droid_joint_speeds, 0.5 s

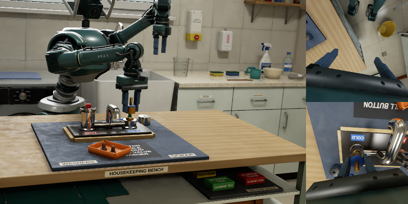R joints 86 70 -74 77 86 -102 -140, 469 -499 105, -1 0 -100, -56 -83 1, 37. L joints 126 10 -96 80 -55 97 -110, 417 -9 277, 0 0 -100, 0 100 0, 110. Torso joints 341. Base. Camera 1015 -1974 458, -29 93 -20, 95 31 6

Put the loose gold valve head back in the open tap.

[-0.08, 0.01, -0.01, 0.01, 0.00, 0.09, 0.00, 0.99, 0.00, 0.00, 0.00, 0.00, 0.00, 0.00, 0.00, 0.00, 0.000, 0.000, 0.000, 0.000]
